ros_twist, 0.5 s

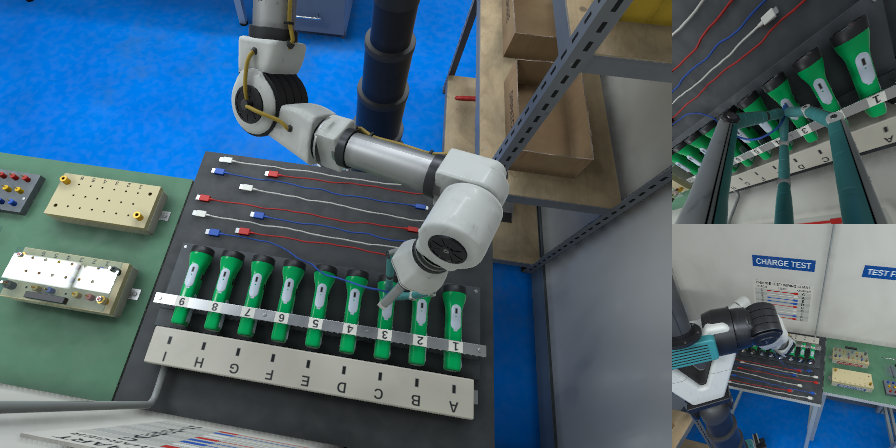R 541 -266 890, -4 -16 -99, 99 -11 -2, 1, tips 0 -5 199, 7 3 199, -6 4 199. Base. Camera 668 -429 1594, -39 16 -91, 40 92 0

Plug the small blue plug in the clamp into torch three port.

twist: {linear: {x: -0.001, y: 0.000, z: -0.011}, angular: {x: 0.01, y: 0.00, z: 0.00}}
gripper: {position: 0.001}
thumb: {thumb_x: 0.000, thumb_y: 0.002, thumb_z: -0.001}
index: {index_x: -0.002, index_y: -0.002, index_z: -0.002}
middle: {middle_x: 0.005, middle_y: -0.001, middle_z: -0.002}
cmd_vel: {linear: {x: 0.000, y: 0.000}, angular: {z: 0.000}}
